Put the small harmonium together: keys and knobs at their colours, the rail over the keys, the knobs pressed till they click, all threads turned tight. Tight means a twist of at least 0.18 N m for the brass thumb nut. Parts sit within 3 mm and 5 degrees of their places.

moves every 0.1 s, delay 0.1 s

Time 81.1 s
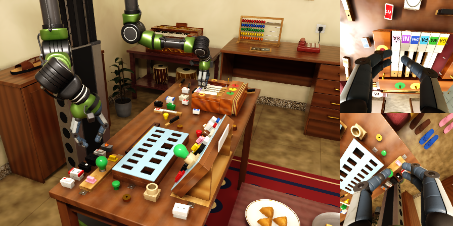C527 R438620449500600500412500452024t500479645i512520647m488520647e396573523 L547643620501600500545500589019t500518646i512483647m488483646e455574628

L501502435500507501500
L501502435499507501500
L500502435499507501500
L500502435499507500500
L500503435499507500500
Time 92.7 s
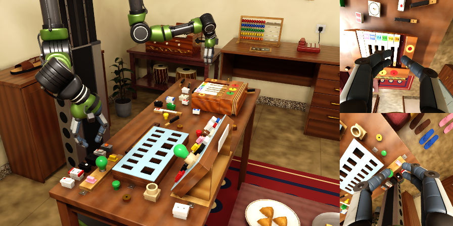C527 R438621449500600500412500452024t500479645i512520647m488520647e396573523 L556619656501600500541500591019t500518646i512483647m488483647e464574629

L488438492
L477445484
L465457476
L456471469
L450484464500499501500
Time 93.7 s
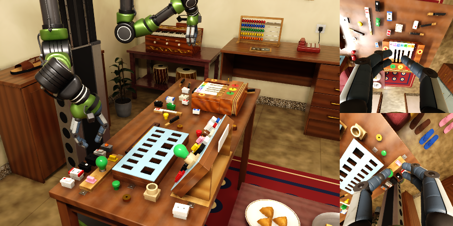C527 R438621449500600500412500452024t500479645i512520647m488520647e396573523 L528589635502600501541498591019t500518646i512483647m488483647e444574630

L461498448497508491500
L464500447495508491500
L465506447493508493500
L467514448491507495500
L468525453490505498500
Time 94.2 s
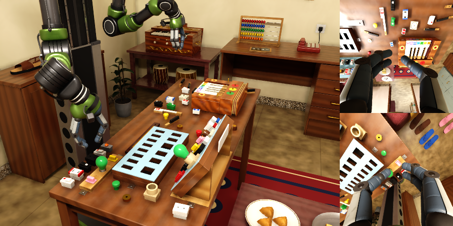C527 R438621449500600500412500452024t500479645i512520647m488520647e396573523 L511589612515599496549496587019t500518646i512483647m488483647e431569646

L468536462491503502500
L469546475494499505500
L472554490497496507500
L475559502501494508500
L479561510503493508500
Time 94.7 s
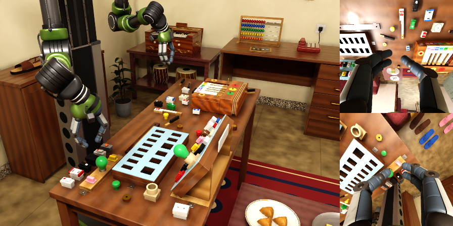C527 R438621449500600500412500452024t500479645i512520647m488520647e396573523 L498604597513598486551506586019t500518646i512483647m488483647e434566660

L482562514505493507500
L484561516506493507500
L486561517507494506500
L487561516507494505500
L490560513506495504500
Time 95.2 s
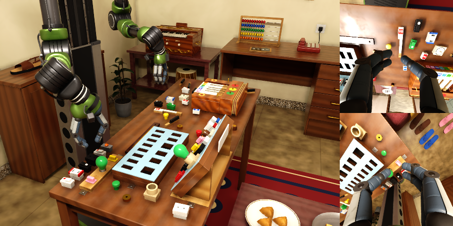C527 R438620449500600500412500452024t500479645i512520647m488520647e396573523 L490631602503600494542504591019t500518646i512483647m488483647e434565661

L494558508
L498551504
L499540502
L499526501
L499514501
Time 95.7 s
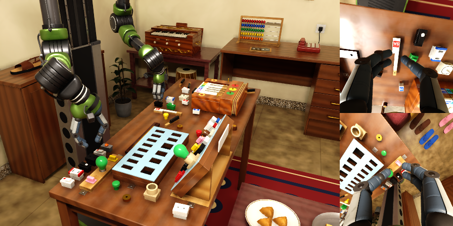C527 R438621449500600500412500452024t500479645i512520647m488520647e396573523 L488655606500600500538500593019t500518646i512483647m488483647e437568657

L499506501
hold
hold
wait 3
L500506500
L500513500
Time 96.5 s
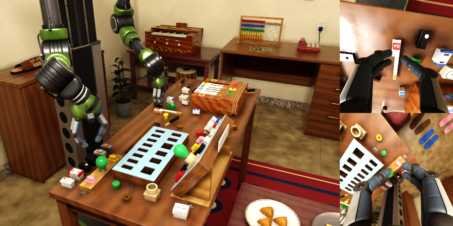C527 R438621449500600500412500452024t500479645i512520647m488520647e396573523 L488659606500600500538500593019t500518646i512483647m488483647e438568656

L499518499
L499518499
L499516500
L500513501
L500508501
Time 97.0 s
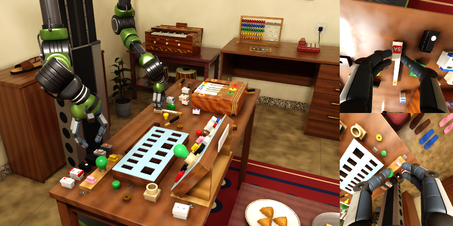C527 R438621449500600500412500452024t500479645i512520647m488520647e396573523 L488666605500600500538500593019t500518646i512483647m488483647e440569653

hold
hold
hold
Lt500495500i500505500m500505500
Lt500494500
Lt500494500i500506500m500506500
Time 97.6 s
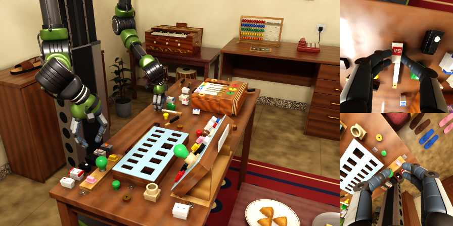C527 R438621449500600500412500452024t500479645i512520647m488520647e396573523 L488668605500600500538500593017t500518646i512483647m488483647e440570652

Lt500494500i500506500m500506500
L499501501t500494500i500506500m500506500
L499501501t500494500i500506500m500506500
Lt500497499i500503499m500503499
Lt500494497i500505498m500505498
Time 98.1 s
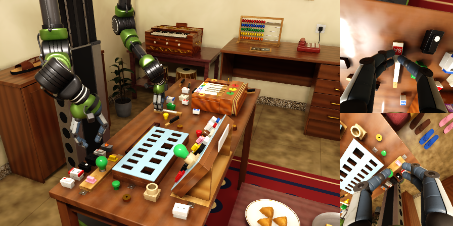C527 R438621449500600500412500452024t500479645i512520647m488520647e396573523 L488667605500600499538500593005t500511647i512489648m488489648e440570652

Lt500492495i500507496m500507496
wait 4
L499496502
L499490502
L500485501
L500485500
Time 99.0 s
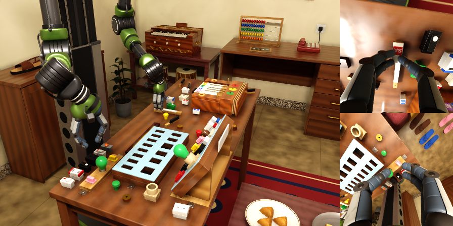C527 R438621449500600500412500452024t500479645i512520647m488520647e396573523 L488666605500600499538500593006t500512646i512489647m488489647e440569653

L499490501
L499495501
hold
hold
hold
L500489501
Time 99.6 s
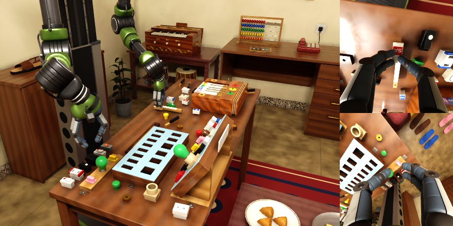C527 R438621449500600500412500452024t500479645i512520647m488520647e396573523 L488662605500600500538500593006t500512646i512489647m488489647e439569654

L500477501
L499462501
L499452500
L499443500
L501438498499501499500
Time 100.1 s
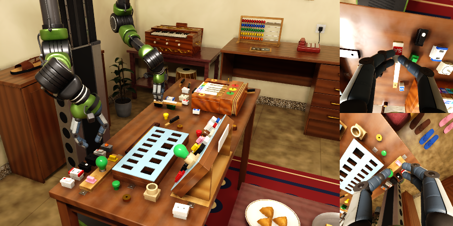C527 R438621449500600500412500452024t500479645i512520647m488520647e396573523 L488651605500600499538500593006t500512646i512489647m488489647e437567658

L505437494497503498500
L509438489495505496500
L514439488494506495500
L518440491494507494500
L523443502497505495500
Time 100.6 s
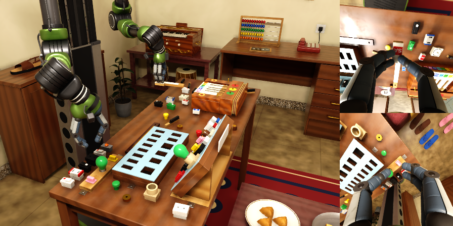C527 R438621449500600500412500452024t500479645i512520647m488520647e396573523 L491625602504600494542504591006t500512646i512489647m488489647e434565661

L526449515500503496500
L529459531503499499500
L530471544506496502500
L531483552507494505500
L533492554506493507500
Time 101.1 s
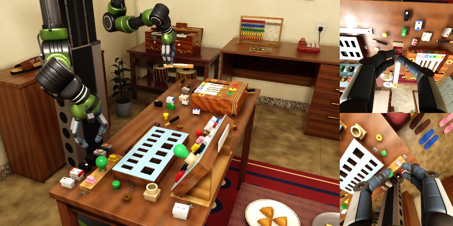C527 R438621449500600500412500452024t500479645i512520647m488520647e396573523 L502604609507600494545502589006t500512646i512489647m488489647e428566653

L539498552
L545500548
L549501545
L550501544
L551501543
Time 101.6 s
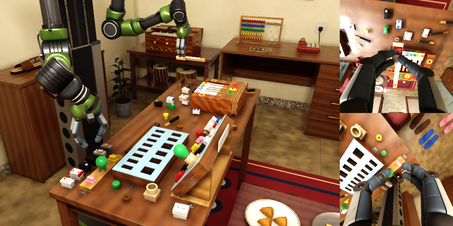C527 R438621449500600500412500452024t500479645i512520647m488520647e396573523 L520602630500600499539501592006t500512646i512489647m488489647e432571633

L551500543501501499500
L551501542
L551502542500501499500
L550509540
L547518538
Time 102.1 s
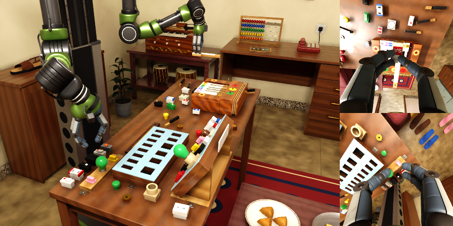C527 R438621449500600500412500452024t500479645i512520647m488520647e396573523 L542603648500600499540501592006t500512646i512489647m488489647e453574628

L539532532
L530545524
L518556514
L508562507
L502562502
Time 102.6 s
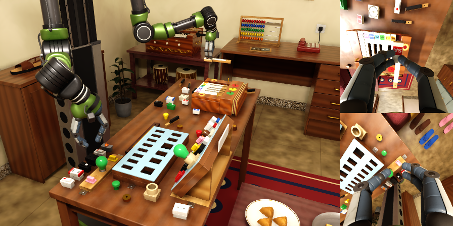C527 R439620450500600500412500452024t500479645i512520647m488520647e396573523 L558617662500600499540501592006t500512646i512489647m488489647e467574630

L499558499
L499547499500501499500
L499534499
L499520500
L499510500
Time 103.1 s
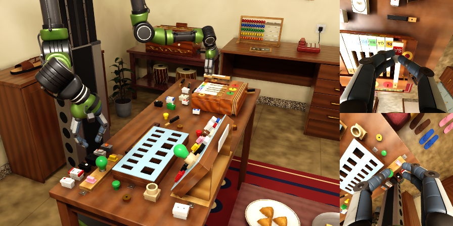C527 R438620449500600500412500452024t500479645i512520647m488520647e396573523 L559640662501600499541500591006t500512646i512489647m488489647e467574630

hold
hold
hold
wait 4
L499504500
L499509500
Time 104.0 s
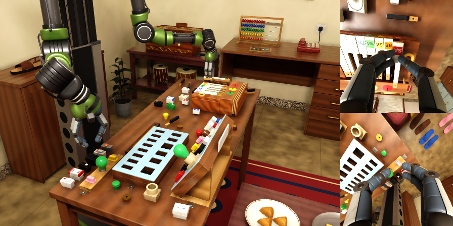C527 R438620449500600500412500452024t500479645i512520647m488520647e396573523 L559643662501600499541500591006t500512646i512489647m488489647e467574630

L499512500500499500500
L499511500
L499509501
L499508501
L499507501
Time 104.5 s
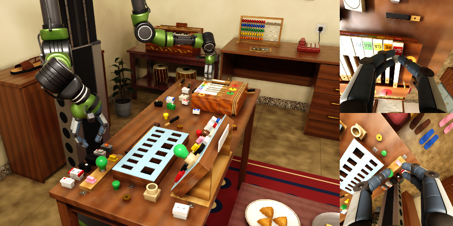C527 R438620449500600500412500452024t500479645i512520647m488520647e396573523 L559647662501600499540500592006t500512646i512489647m488489647e468573630

L499506500
hold
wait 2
Lt500492497i500506498m500506498
Lt500499499i500500499m500500499
Lt500512500i500487500m500487500
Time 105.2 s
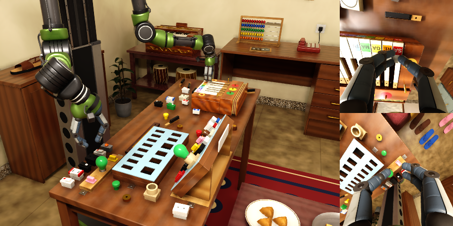C527 R438620449500600500412500452024t500479645i512520647m488520647e396573523 L559649662501600499540500592006t500512646i512489647m488489647e468573630

Lt500521500i500479500m500479500
Lt500521500i500479500m500479500
hold
hold
Li500498500m500498500
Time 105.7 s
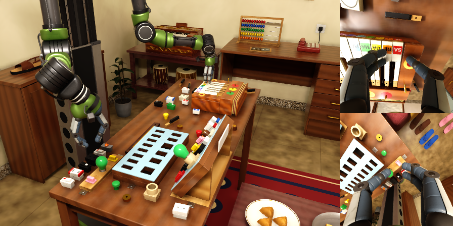C527 R438620449500600500412500452024t500479645i512520647m488520647e396573523 L559649662501600499540500592046t500532645i512469647m488469647e468573630

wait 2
L499498501
L499491501
L497482502501499499500
L492474507506493495500
L485472513511486490500
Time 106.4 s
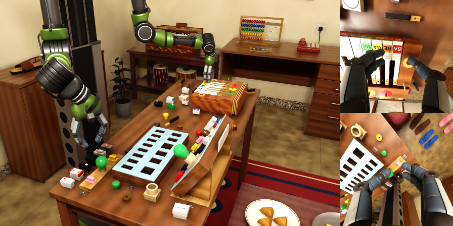C527 R438620449500600500412500452024t500479645i512520647m488520647e396573523 L558647662501600500540500592050t500534645i512467647m488467647e468574630

L478479519515479485500
L473489523517475481500
L472505525517473479500
L473518525516474478500
L479531521512480481500
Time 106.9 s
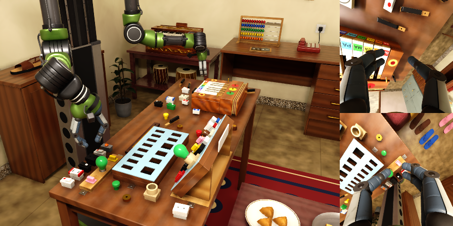C527 R438620449500600500412500452024t500479645i512520647m488520647e396573523 L550640670519595523508475597050t500534645i512467647m488467647e454574628

L486538515508487486500
L492536508504493492500
L496529504502496496500
L498518501
L499509501
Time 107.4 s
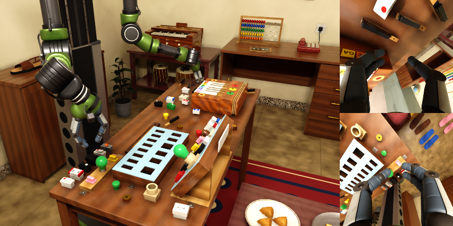C527 R438621449500600500412500452024t500479645i512520647m488520647e396573523 L544654677531587539483465592050t500534645i512467647m488467647e453574628

hold
hold
hold
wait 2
L500508501
L500516502
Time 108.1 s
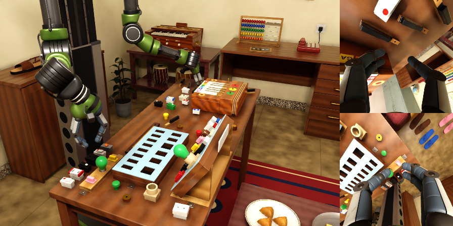C527 R438621449500600500412500452024t500479645i512520647m488520647e396573523 L544656677531587539483465592050t500534645i512467647m488467647e454574628

L499522502
L500521502
L499519501
L499515501
L496509502
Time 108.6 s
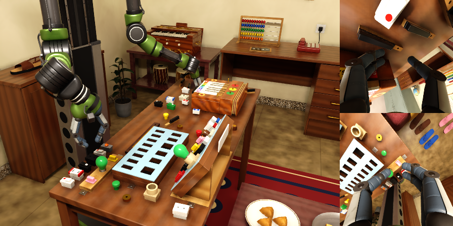C527 R438620449500600500412500452024t500479645i512520647m488520647e396573523 L544664677531587539483465592050t500534645i512467647m488467647e459574628

L493504503
L492501503
L493500503
hold
hold
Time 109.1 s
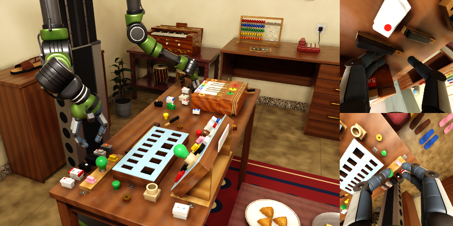C527 R438620449500600500412500452024t500479645i512520647m488520647e396573523 L542666678531587539483465592050t500534645i512467647m488467647e459574628

hold
L499488500t500496500i500504500m500505500
L499476500499499500500t500488500i500512500m500512500
L498459500496495499500i500512500m500512500
L497450499492489499500t500499500i500502500m500502500
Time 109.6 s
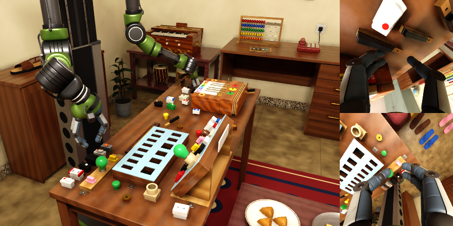C527 R439621449500600500412500452024t500479645i512520647m488520647e396573523 L542663678531587539483465592043t500530645i512470647m488471647e456574628

L497452498486479499500t500496499i500504499m500505499
L496462496480471500500t500499500i500501500m500501500
L496477494476465501500t500494499i500505499m500505499
L496489493476462502500t500493499i500506499m500506499
L495499494477460505500t500498500i500503500m500502500
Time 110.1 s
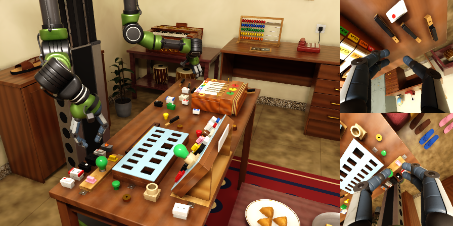C527 R438621449500600500412500452024t500479645i512520647m488520647e396573523 L540646677521594528453485587027t500523645i512478646m488478647e455574628

L494506495478459507500t500499500i500501500m500501500
L495519495481462508500t500502501m500499501
L495530496485467508500
L496534497490478506500
L497529499495487504500
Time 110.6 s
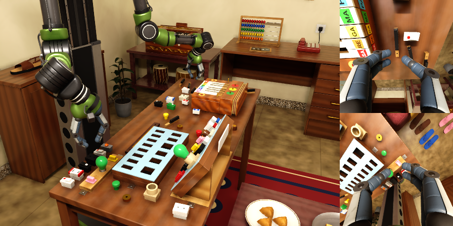C527 R438620449500600500412500452024t500479645i512520647m488520647e396573523 L538651673504600505413501550023t500520645i512481646m488481647e473573634

L498519499
L499510500499498500500
hold
hold
hold
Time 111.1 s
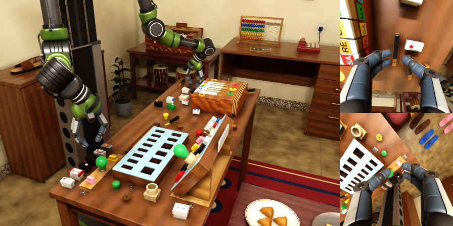C527 R438620449500600500412500452024t500479645i512520647m488520647e396573523 L538659673500600500408500539023t500521645i512481646m488481647e479571637

hold
hold
L500506500500501500500
L500513500
L500518500500501500500
L500519500500501500500
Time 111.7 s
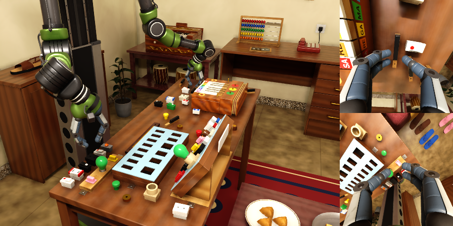C527 R438620449500600500412500452024t500479645i512520647m488520647e396573523 L538662673500600500408500540023t500521645i512481646m488481647e480571637

L500517500
L499513500
L499507500
hold
hold
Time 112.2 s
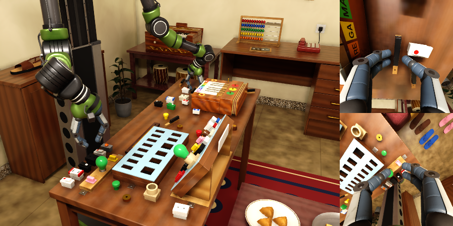C527 R439620449500600500412500452024t500479645i512520647m488520647e396573523 L538668673500600500409500541023t500521645i512481646m488481647e484569639

L499500500
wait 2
Lt500495500i500504500m500506499
hold
Lm500505500
Lt500495500i500504500m500505500
Lt500495500i500504500m500504500
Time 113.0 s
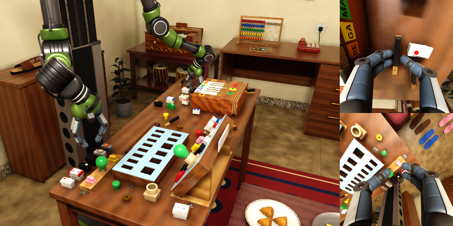C527 R438620449500600500412500452024t500479645i512520647m488520647e396573523 L538668673500600500409500541015t500516645i512484646m488485646e484569639

Li500504500m500505500
Li500504500m500502500
Lt500498499i500501500
Lt500494497i500503498m500504498
Lt500490495i500506497m500507496
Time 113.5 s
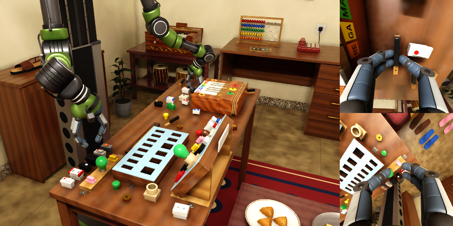C527 R438620449500600500412500452024t500479645i512520647m488520647e396573523 L538668673500600500409500541009t500513646i512487647m488488647e484569639

Lt500489495i500507497m500508496
hold
Lt500491497
Li500508497
hold
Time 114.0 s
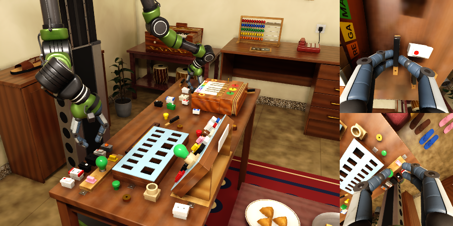C527 R438620449500600500412500452024t500479645i512520647m488520647e396573523 L538668673500600500409500541007t500511645i512487646m488488646e484569639

hold
L499490500
L500479500500501500500
L501465499500503500500
L504455498500506500500
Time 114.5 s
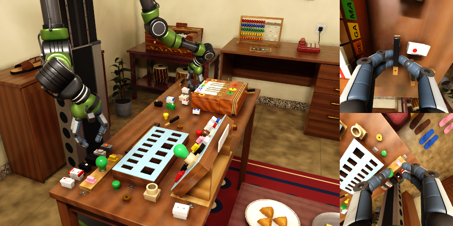C527 R439620450500600500412500452024t500479645i512520647m488520647e396573523 L538664673500600500409500541007t500511645i512487646m488488646e482570638

L510450494500514500500
L517450490499523500500
L522461487499532500500
L526473486499536500500
L528484485499538501500
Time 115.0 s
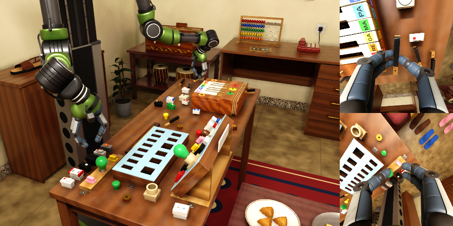C527 R438620449500600500412500452024t500479645i512520647m488520647e396573523 L544645669500600499425500566007t500511645i512487646m488488646e477572634

L529490485498539500500
L529493485498539500500
L528493485498539499500
L528493485499539499500
L528493485498539499500
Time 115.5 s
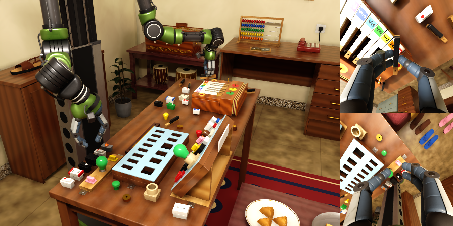C527 R439620449500600500412500452024t500479645i512520647m488520647e396573523 L557641662498600497475502597007t500511645i512487646m488488646e478571632

L528493485498539499500
L528494485498538499500
L526497485498536498500
L524501487498533498500
L516508491499523499500
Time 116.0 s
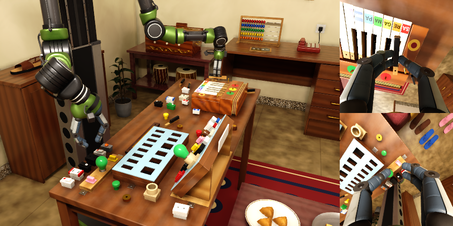C527 R438620449500600500412500452024t500479645i512520647m488520647e396573523 L570639655497600496531505595007t500511645i512487646m488488646e480571631

L508514496499512499500
L502513499
hold
L499502501
hold
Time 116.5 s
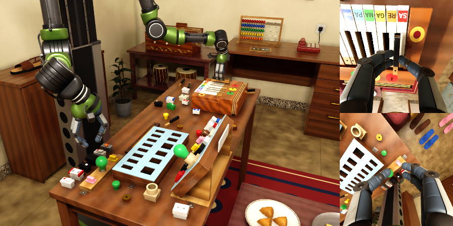C527 R438620449500600500412500452024t500479645i512520647m488520647e396573523 L573643653497600495546506589007t500511645i512487646m488488646e482571631

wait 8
L498499500
hold
hold
hold
L499501500501499500500
L499504500501498499500
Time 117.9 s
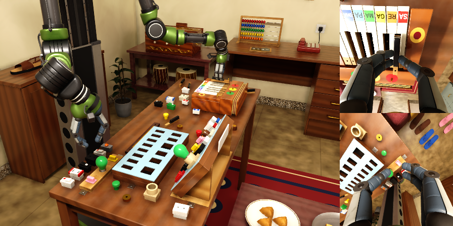C527 R438620449500600500412500452024t500479645i512520647m488520647e396573523 L573643654497600495545506589007t500511645i512487646m488488646e482571631

L499508500
L498511500
L499510500500499500500
L499509500
L499507500
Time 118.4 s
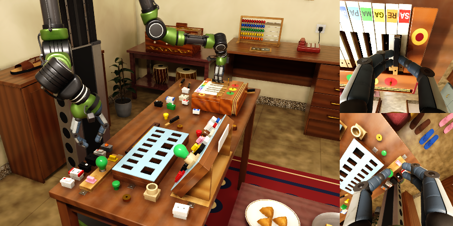C527 R438620449500600500412500452024t500479645i512520647m488520647e396573523 L573647653498600496543505590007t500511645i512487646m488488646e482570631

L499506500
L499504500
hold
hold
hold
